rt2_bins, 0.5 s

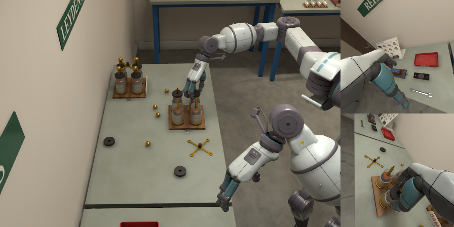R 328 -724 138, 0 0 -100, 98 19 0, 60, tips 21 17 153, 30 98 155, 5 98 154. L 777 -31 401, 0 0 -100, -100 0 0, 119, tips 22 14 152, 30 -130 154, 6 -130 154. Base. Camera 1322 352 1243, -46 -60 -65, -79 62 -1

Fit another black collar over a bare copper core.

0 156 152 174 128 128 128 125 128 126 128 128 130 128 127 130 128 128 128 128 128 128 128 0 128 128 128 128 128 128 128 128 128 128 128 128
